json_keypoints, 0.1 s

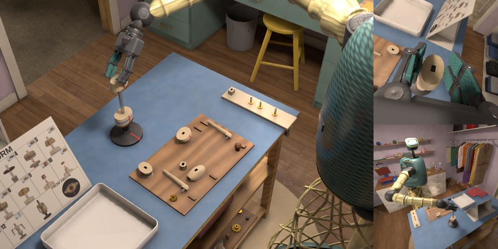R 830 -325 312, 35 66 -66, 89 -46 2, 45. Base. Camera 445 940 1400, 8 -69 -72, -100 -9 -2
{"arm": {"points": [787.2, -404.2, 392.0, 800.7, -310.3, 311.6, 858.4, -339.8, 313.0]}, "base": [0.0, 0.0, 0.000]}

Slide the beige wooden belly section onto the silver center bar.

{"arm": {"points": [787.1, -404.0, 379.1, 802.3, -311.0, 298.8, 856.6, -338.7, 300.1]}}
